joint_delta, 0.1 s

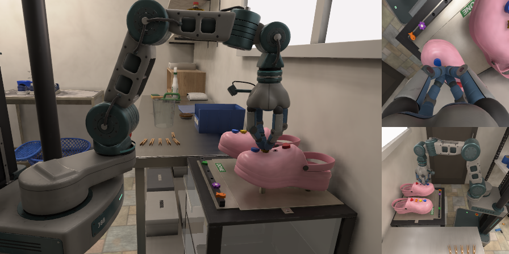R joints -58 55 15 87 -3 74 -16, 557 167 152, 7 2 -100, 93 36 7, 0, tips 0 -9 159, 10 0 159, 0 10 158, -10 0 158. Torso joints 567. Base. Camera 425 -481 366, -10 96 -27, 99 12 3

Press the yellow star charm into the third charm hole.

R462557407592510433430501t500493498i504500497m500505498r495500498 B500500500
